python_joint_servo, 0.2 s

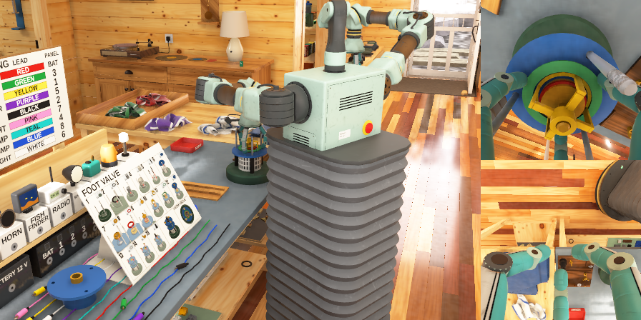R joints -8 117 15 98 -100 113 67, 372 -501 1170, 0 0 -100, 0 100 0, 30, tips 0 -23 146, 20 12 147, -20 12 147. L joints 88 2 -101 78 -118 95 47, 505 -59 910, 0 1 -100, 100 0 0, 90, tips 0 56 147, 46 -25 147, -45 -26 147. Torso joints 395. Base. Camera -996 1150 1601, 74 -57 -36, -61 -79 -1
right.servo_j([-0.134, 2.035, 0.268, 1.713, -1.744, 1.967, 1.174])
right.gripper.move(0.030)
right.move_thumb(0.000, -0.023, 0.146)
right.move_index(0.020, 0.012, 0.147)
right.move_middle(-0.020, 0.012, 0.147)
left.servo_j([1.542, 0.034, -1.763, 1.358, -2.055, 1.650, 0.825])
left.gripper.move(0.090)
left.move_thumb(0.000, 0.056, 0.147)
left.move_index(0.046, -0.025, 0.147)
left.move_middle(-0.045, -0.026, 0.147)
torso.move(0.395)
base.move(0.000, 0.000, 0.000)

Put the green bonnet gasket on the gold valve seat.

right.move_index(0.019, 0.011, 0.147)
right.move_middle(-0.019, 0.011, 0.147)
left.servo_j([1.545, 0.034, -1.762, 1.356, -2.053, 1.653, 0.821])
left.gripper.move(0.075)
left.move_thumb(0.000, 0.054, 0.147)
left.move_index(0.043, -0.024, 0.147)
left.move_middle(-0.043, -0.025, 0.147)
